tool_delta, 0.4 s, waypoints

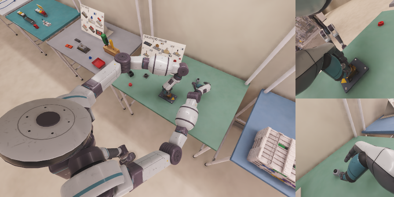R 374 1068 717, -1 58 82, 100 0 1, 28, tips 21 25 153, 22 91 155, 9 54 93. L 79 1059 645, 1 100 0, 81 -1 59, 18, tips 22 -37 153, 34 -74 155, 8 -76 154. Base. Camera 1996, -8 87 48, 100 9 0

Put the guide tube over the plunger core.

R500500499500499499501t500500500i499500500m500500500 L500500500500501499509t500505500i500495500m500495500 B499500500
